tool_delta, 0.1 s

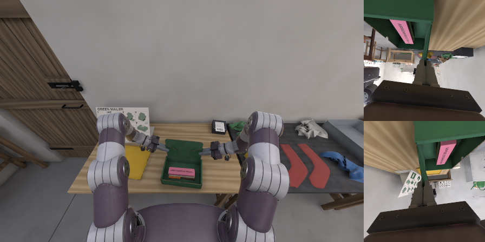R 121 666 414, -84 52 16, -12 10 -99, 5. L -96 668 441, 85 52 -7, 14 -10 98, 4. Base. Camera 848, 0 69 73, 100 0 0

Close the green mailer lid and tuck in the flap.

R501499500500500500500 L501501500499501500496 B500500500
